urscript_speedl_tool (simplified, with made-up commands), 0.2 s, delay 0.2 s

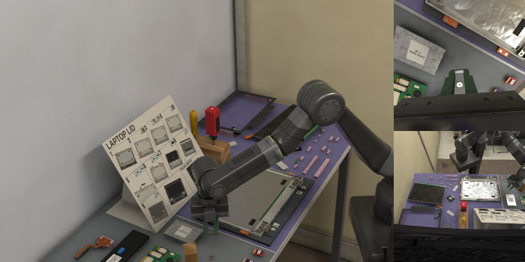R -31 1087 1198, 0 100 0, 100 0 0, 17. Base. Camera 1142, -4 52 86, 100 7 0

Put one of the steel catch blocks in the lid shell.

speedl(in_tool([0.179, 0.009, -0.001, 0.00, 0.00, -1.15]), a=5)
rq_move(221)
set_base([0.000, 0.000, 0.00])
